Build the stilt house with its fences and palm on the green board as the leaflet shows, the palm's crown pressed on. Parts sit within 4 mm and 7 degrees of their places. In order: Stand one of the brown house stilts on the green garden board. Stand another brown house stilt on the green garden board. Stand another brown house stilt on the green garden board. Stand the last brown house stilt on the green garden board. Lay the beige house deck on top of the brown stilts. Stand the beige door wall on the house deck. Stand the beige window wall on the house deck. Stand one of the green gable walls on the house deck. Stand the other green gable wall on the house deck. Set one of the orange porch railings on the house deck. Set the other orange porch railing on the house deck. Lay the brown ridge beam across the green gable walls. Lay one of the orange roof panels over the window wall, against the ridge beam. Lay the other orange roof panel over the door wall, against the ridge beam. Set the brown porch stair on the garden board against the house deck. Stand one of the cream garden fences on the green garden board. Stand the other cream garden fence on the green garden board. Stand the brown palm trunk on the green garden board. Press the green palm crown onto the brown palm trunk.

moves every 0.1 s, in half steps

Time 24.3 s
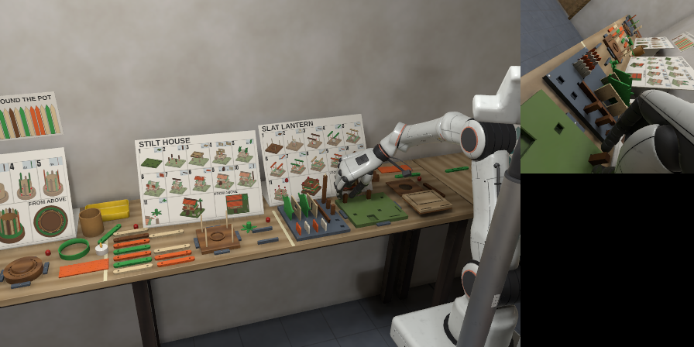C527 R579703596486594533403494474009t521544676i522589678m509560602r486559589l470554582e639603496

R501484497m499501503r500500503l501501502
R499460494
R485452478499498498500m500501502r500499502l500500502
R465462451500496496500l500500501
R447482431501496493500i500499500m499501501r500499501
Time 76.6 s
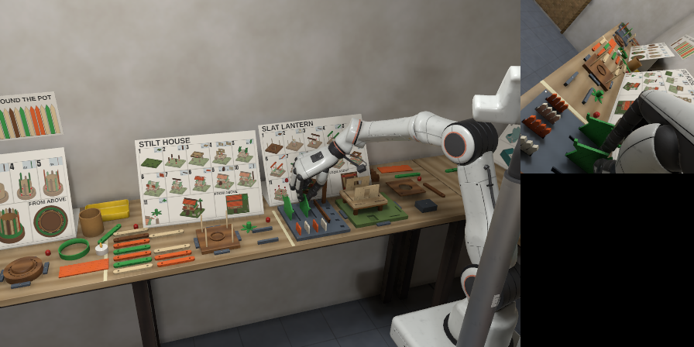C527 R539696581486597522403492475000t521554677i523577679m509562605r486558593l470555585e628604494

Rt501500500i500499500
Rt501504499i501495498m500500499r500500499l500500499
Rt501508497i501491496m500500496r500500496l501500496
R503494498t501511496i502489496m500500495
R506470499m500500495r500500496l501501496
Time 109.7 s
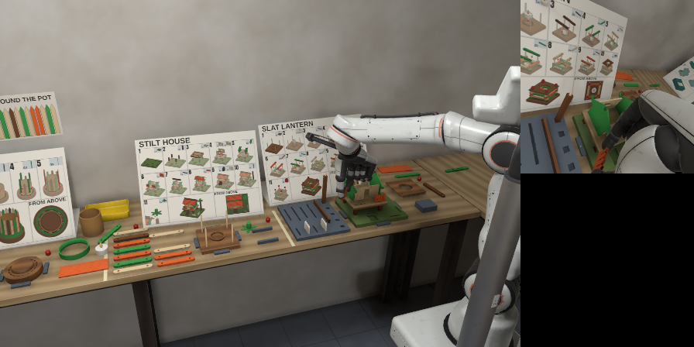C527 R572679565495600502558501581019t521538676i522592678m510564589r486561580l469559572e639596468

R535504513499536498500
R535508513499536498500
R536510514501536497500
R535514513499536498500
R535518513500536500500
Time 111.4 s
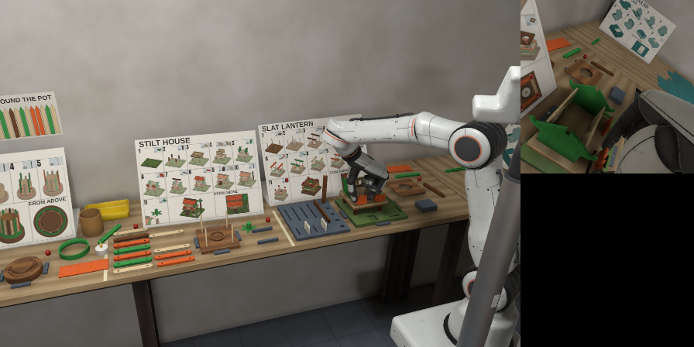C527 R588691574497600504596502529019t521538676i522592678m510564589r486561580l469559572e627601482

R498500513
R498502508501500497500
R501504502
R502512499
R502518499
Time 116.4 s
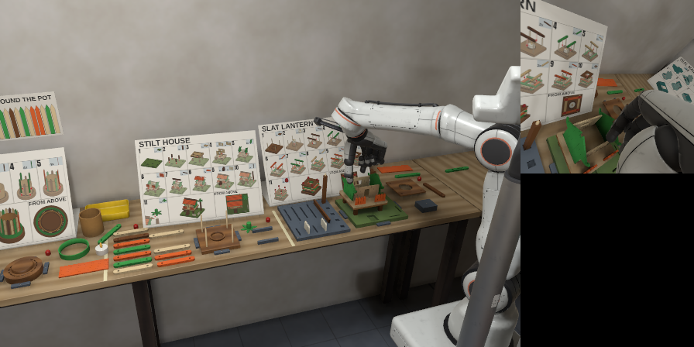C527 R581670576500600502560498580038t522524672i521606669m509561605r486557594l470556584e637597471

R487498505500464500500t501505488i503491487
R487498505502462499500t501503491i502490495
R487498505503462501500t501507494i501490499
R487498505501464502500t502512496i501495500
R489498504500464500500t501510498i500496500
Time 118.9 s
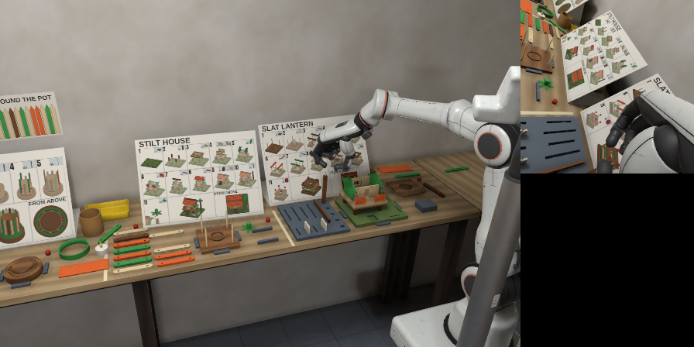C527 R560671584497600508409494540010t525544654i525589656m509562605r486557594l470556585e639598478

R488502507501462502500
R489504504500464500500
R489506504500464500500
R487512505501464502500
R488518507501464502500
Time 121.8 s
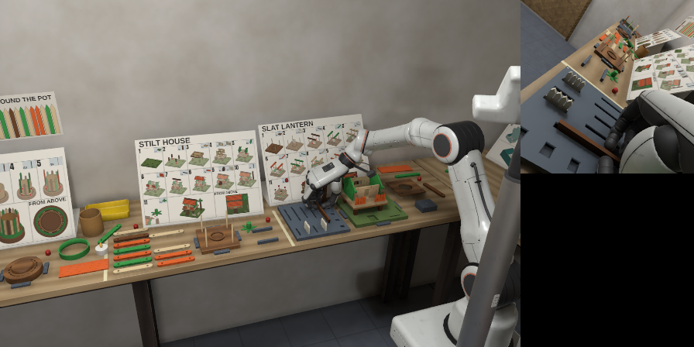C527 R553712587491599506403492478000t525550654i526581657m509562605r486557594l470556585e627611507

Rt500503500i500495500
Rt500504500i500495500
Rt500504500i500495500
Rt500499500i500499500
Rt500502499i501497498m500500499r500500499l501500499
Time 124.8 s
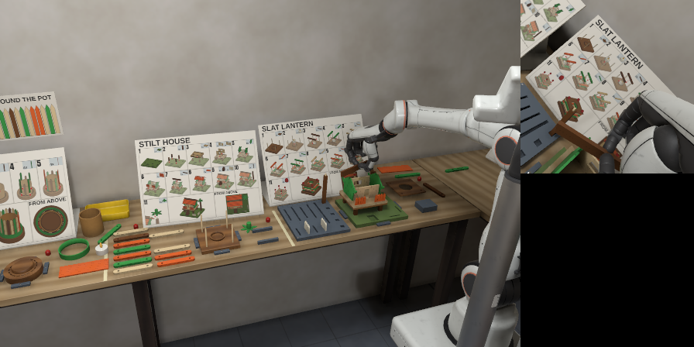C527 R588675594501599512447490584000t524554654i526576656m509564589r486560579l469559572e644596466

R538504506503538496500
R536506507503536496500
R534506508502534499500
R528514505501528497500
R520518503501520497500
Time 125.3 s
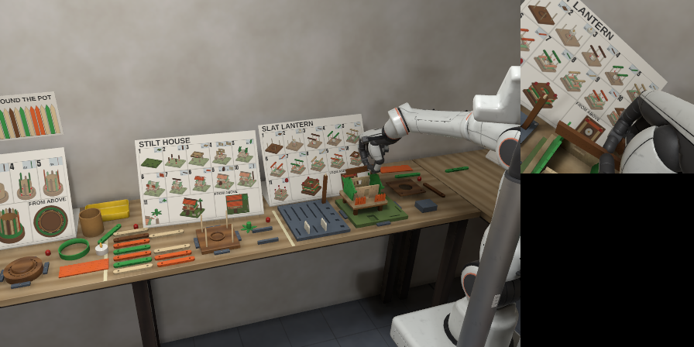C527 R597677596505599512475490596000t524554654i526576656m509564589r486560579l469559572e645596464

R510514501501510497500
R505506502501504497500
Rt502508496r499501500
hold
hold
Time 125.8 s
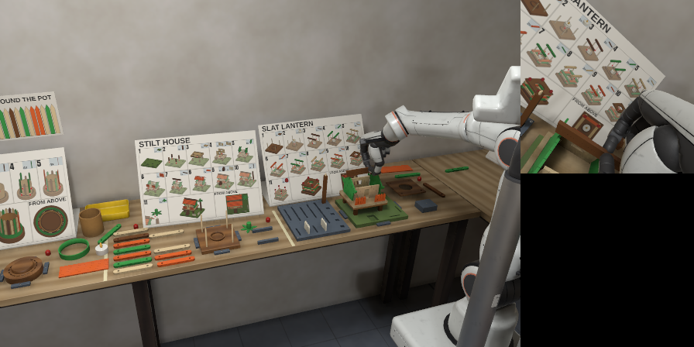C527 R598679596506599512478489597000t524554654i526576656m509564589r485561580l469559572e645596464

R501502497496502497500
R501508497492502498500
R502516499
R503522501
R502516499
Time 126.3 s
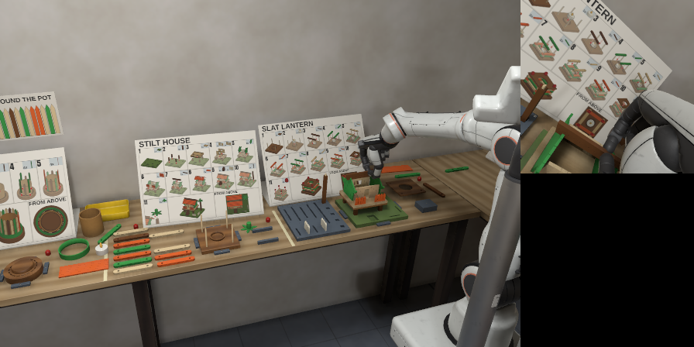C527 R598683596508599508479494598000t525554654i526576656m509564589r485561580l469559572e644596467

R502504499
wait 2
Rt501506497i501494497
Rt500502499i500498499
Rt500499500i500501500
Rt500499500
Rt500498500i500502500
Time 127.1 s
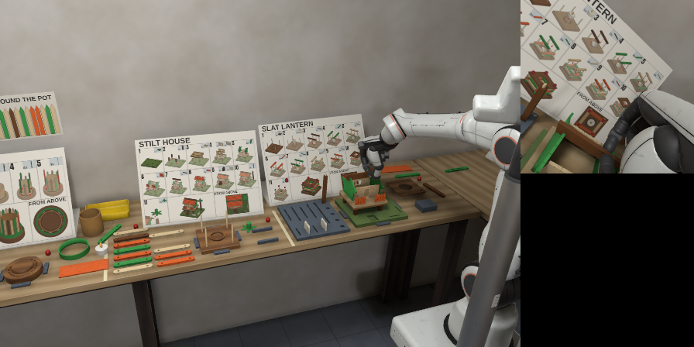C527 R598683596507599508479493598000t524553654i526578657m509564589r485561580l469559572e644596467

Rt500498500i499502500
Rt500494500i499508499m500499503r500499502l500499502
Rt500489501i498512500m500499508r500500505l500500504
Rt499485500i498516500m500497511r500498505l500499505
Rt498483505i498517502m500498510r501495506l501497508
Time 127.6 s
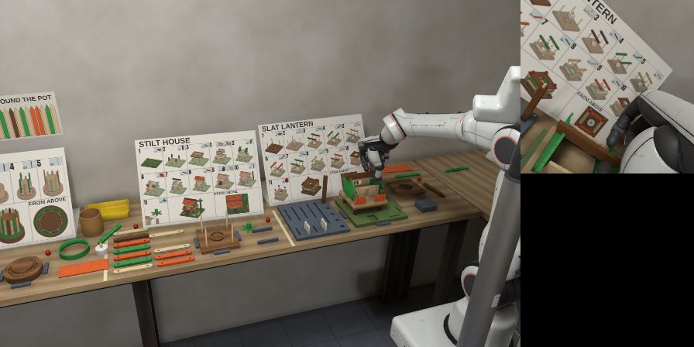C527 R598683596507599508479493598018t524538655i524594656m509561598r486559585l468558577e644596467

Rt495484513i497517511m499500508r500497506
Rt498485519i498517521r500498505l501499503
Rt503482516i499515517m500501503l501500502
Rt502483508i500510507r500500503l501500502
Rt500484503i500515502m500500501
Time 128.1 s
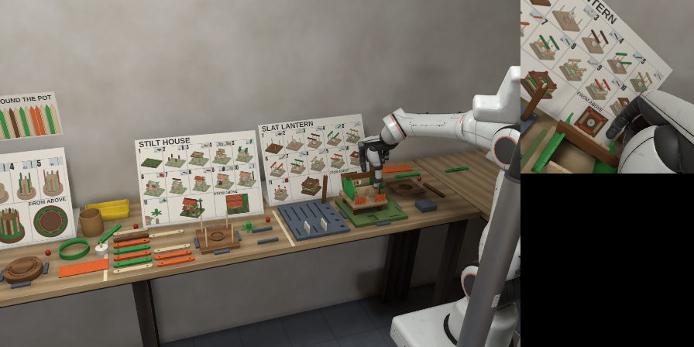C527 R598683596508599508479493598058t523511676i522618677m509562605r486556592l470556584e644596467

Rt501483501i500519501r500501502
Rt502486500i500516501r500501502
Rt499493500
hold
Rt498500500
R502494499500502500500
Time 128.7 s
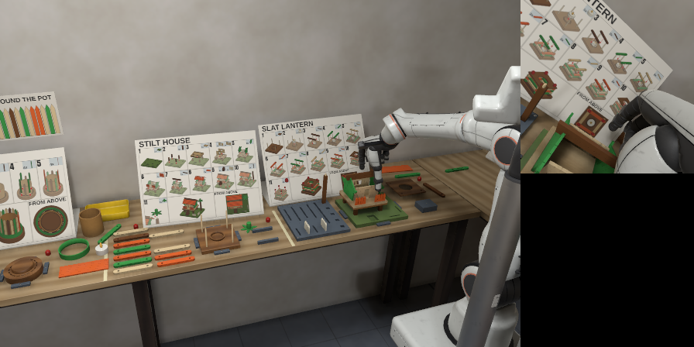C527 R598683596508599508479493598082t522496677i521637678m509562605r486557594l470556584e644596467

R505474504501504502500
R511452512500508504500
R524450526498520508500l500500501
R535462538496530509500
R542468545497534511500
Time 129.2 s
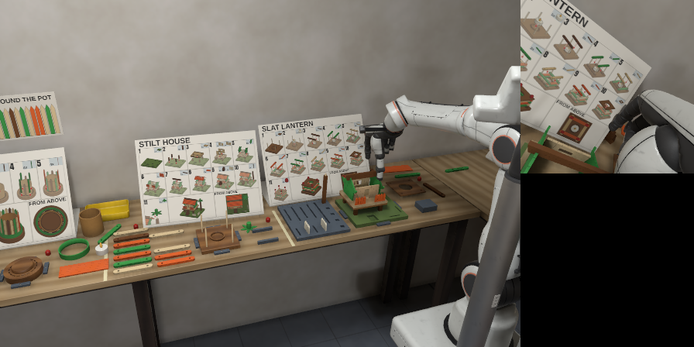C527 R602673601503600506494494600083t522496677i521637678m509562605r486557594l469556585e643596469

R543466547500536512500
R543466544500536512500
R543466544501536511500
R542466545501534511500
R541468544504534511500
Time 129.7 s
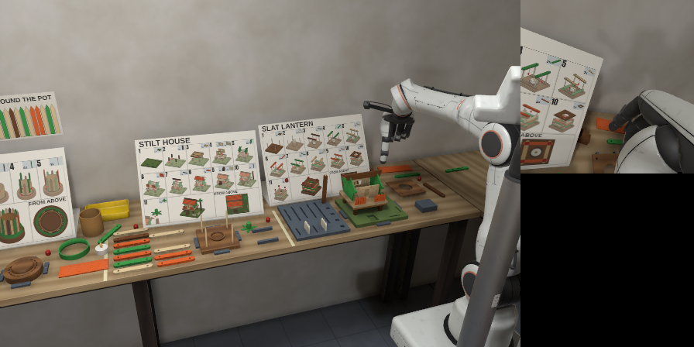C527 R613664614493600506528496596083t522496677i521637678m509562605r486557594l469556585e642597478

R542476545504536511500
R540482546504536511500
R539496549505534509500
R538508552508534509500
R536530556508534509500
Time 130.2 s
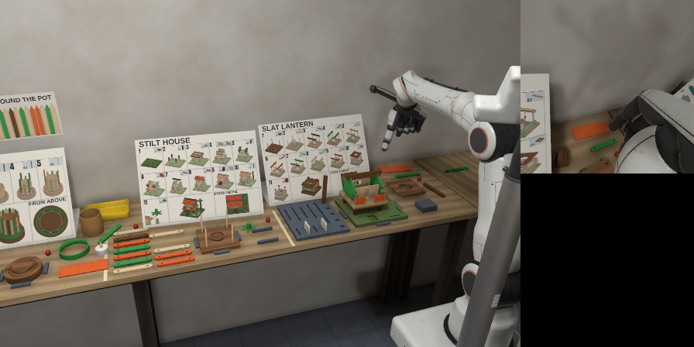C527 R623662628485598514559498581083t522496677i521637678m509562605r486557594l469556585e640600489

R535546558508534509500
R533560562509536508500
R531566563509536508500
R532570565511534508500
R532572565511534508500
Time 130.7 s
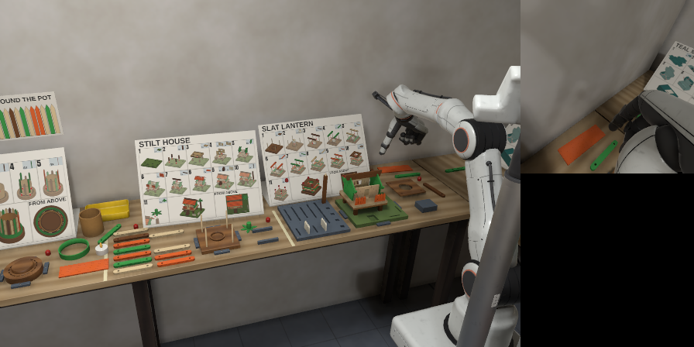C527 R632678646483595526582499557083t522496677i521637678m509562605r486557594l469556585e638608505

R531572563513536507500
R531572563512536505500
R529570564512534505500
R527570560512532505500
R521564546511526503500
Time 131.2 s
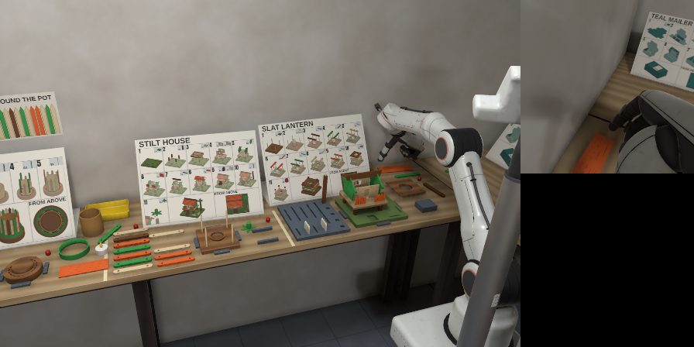C527 R641697665488591540596500527083t522496677i521637678m509562605r486557594l469556585e635624525

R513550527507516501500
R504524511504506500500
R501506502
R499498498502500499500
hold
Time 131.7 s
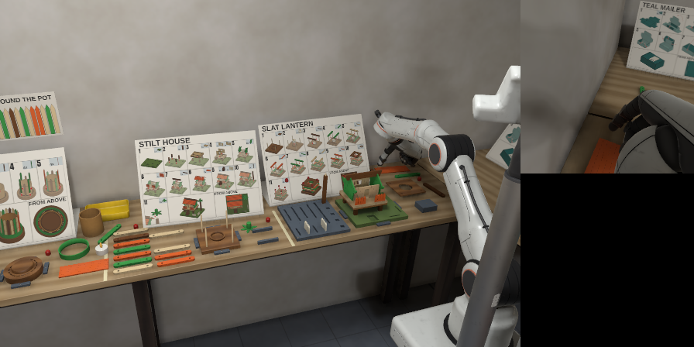C527 R643704669491590544598500520083t522496677i521637678m509562605r486557594l469556585e635629529

hold
R501498497
hold
R500496496500496500500
R501496493497486499500
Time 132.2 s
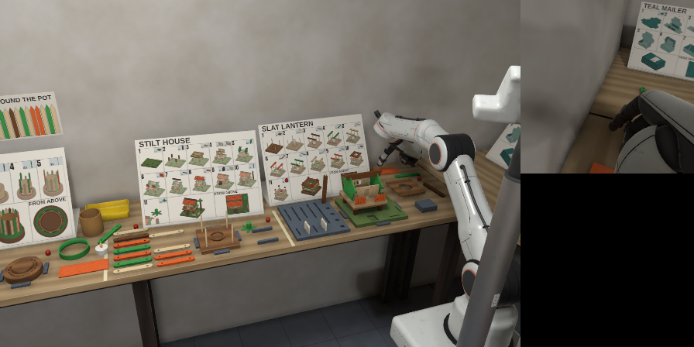C527 R643704668490590543597500523083t522496677i521637678m509562605r486557594l469556585e635628529

R503494489492476498500
R504492486489470497500
R503490485491466496500
R503492485491464496500
R501492486491464496500
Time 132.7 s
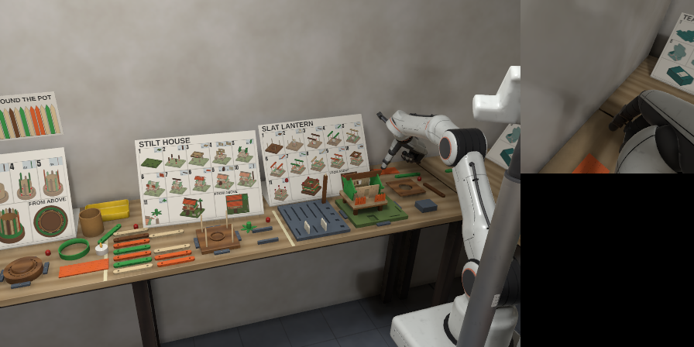C527 R643703664482594530586500551083t522496677i521637678m509562605r486557594l469556585e639622524

R503492485491466496500
R500492484493466495500
R500492484493464495500
R500494484493464492500
R500494484493464492500
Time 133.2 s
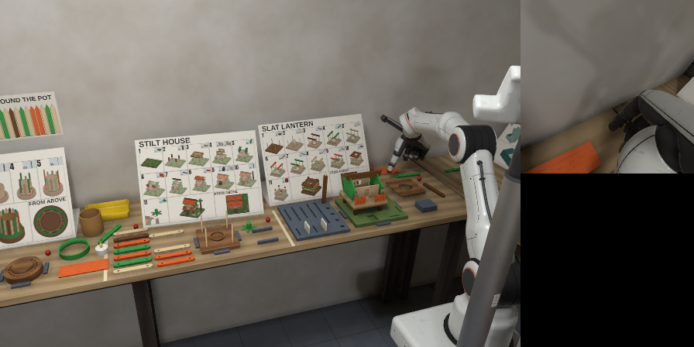C527 R642702660481597516564500577083t522496677i521637678m509562605r486557594l469556585e643618520

R498494485493464492500
R498494485493466492500
R498494485495466491500
R500494484496464493500
R499494482496464493500
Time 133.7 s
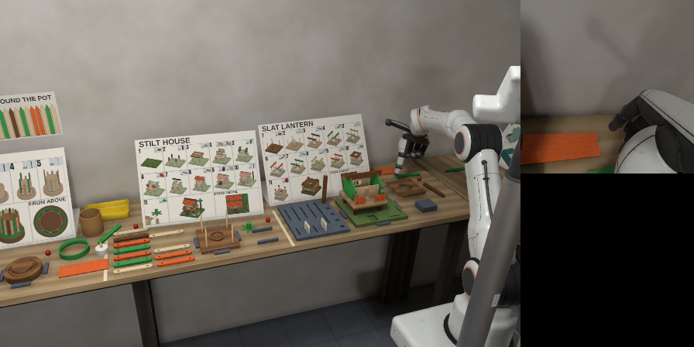C527 R642701655485599505534501594083t522496677i521637678m509562605r486557594l469556585e646616518

R497496483497464490500
R497498483499466489500
R497498483499464489500
R496496481498464492500
R496494481500466491500
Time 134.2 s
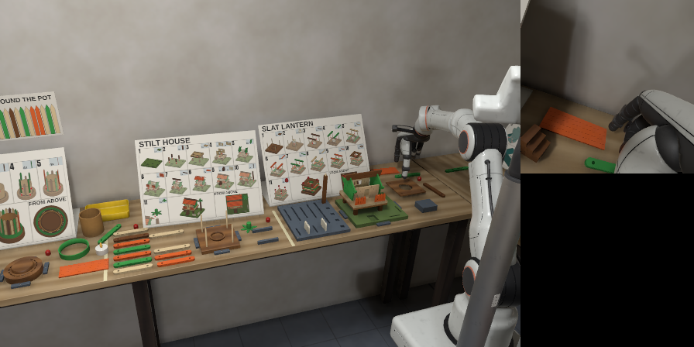C527 R642701650494600499501501600083t522496677i521637678m509562605r486557594l469556585e648615517

R498496480501466490500
R499496482501464490500
R499498482500464491500
R496498481501464490500
R495498480504464491500
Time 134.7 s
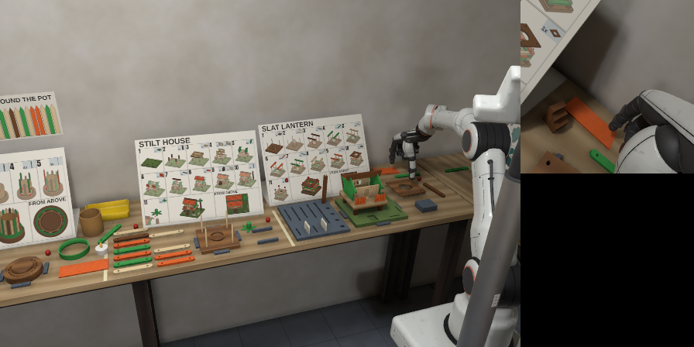C527 R641701646505600501467501594083t522496677i521637678m509562605r486557594l469556585e649614515

R497498479504466491500
R498496480502466492500
R498498480502464492500
R500498479505464493500
R499498478508464493500
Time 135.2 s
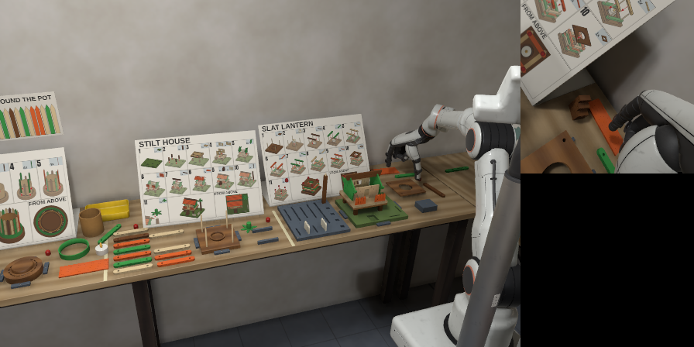C527 R641700641512599509437501578083t522496677i521637678m509562605r486557594l469556585e650612513

R499496478508464493500
R500498479505466493500
R500498479506466494500
R500498479506464494500
R500498479508464493500
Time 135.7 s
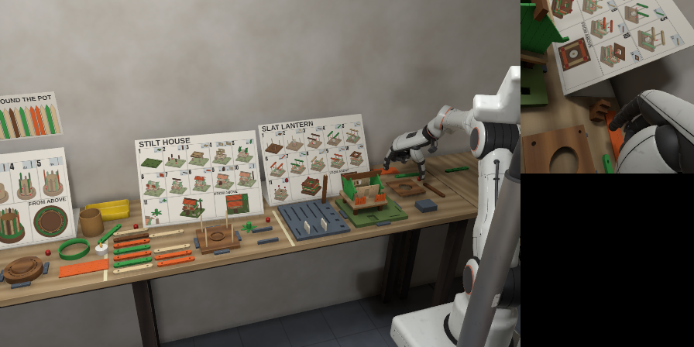C527 R641700636513597521415501552083t522496677i521637678m509562605r486557594l469556585e652611511

R499500478509464495500
R501498477508466498500
R503498480508466498500
R503498480508466498500
R502500478508464498500
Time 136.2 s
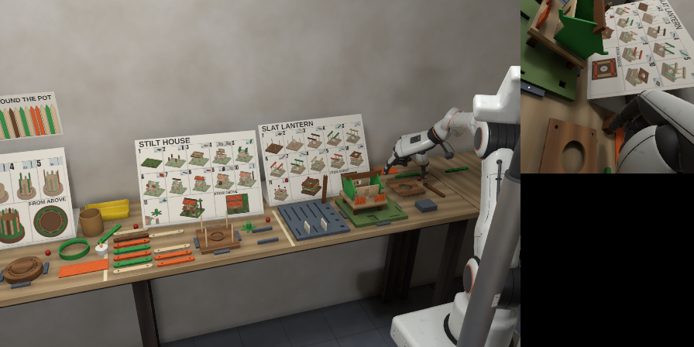C527 R640699631507594533402500521083t522496677i521637678m509562605r486557594l469556585e654610509

R502498478508464498500
R504498479509464500500
R503498480509466500500
R503500480509468500500
R503500485507472501500
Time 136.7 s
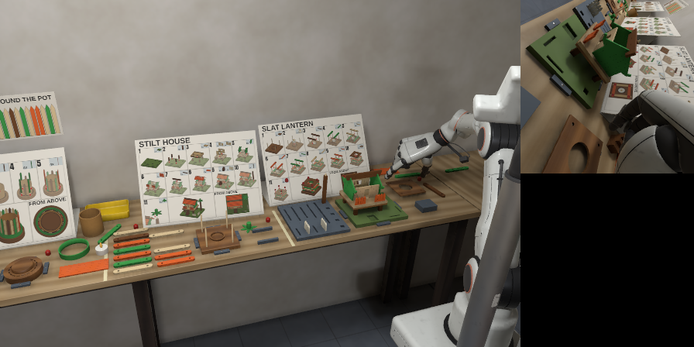C527 R640699627495590544401500488083t522496677i521637678m509562605r486557594l469556585e656611510

R503500489503480501500
R502500492500490500500
hold
R501498497
hold
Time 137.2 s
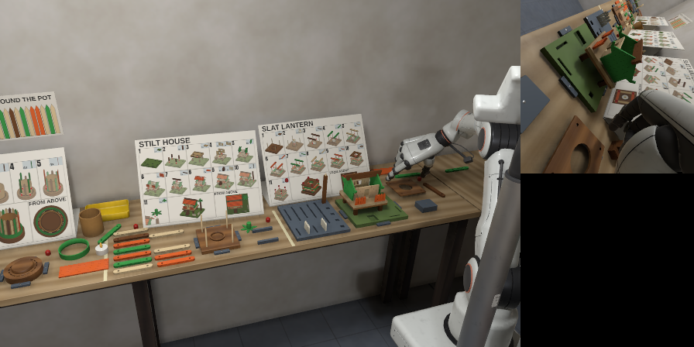C527 R640699626492589544402500482083t522496677i521637678m509562605r486557594l469556585e657612511

hold
hold
hold
R498498497
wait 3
B505501500
